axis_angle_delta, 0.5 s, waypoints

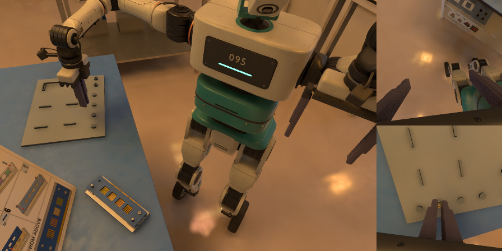R 310 -481 83, 0 0 -100, -92 -38 0, 9. L 263 264 315, 0 0 -100, 0 -100 0, 128. Base. Camera 737 162 745, -61 -30 -74, -51 86 7

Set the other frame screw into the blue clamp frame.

right position: 7.9 9.9 0.0; rotation: 0.00 0.00 1.00 36.7; gripper: 0.0
left position: 0.0 0.0 0.0; rotation: -0.79 0.60 0.13 0.1
base: 0.0 0.0 0.0
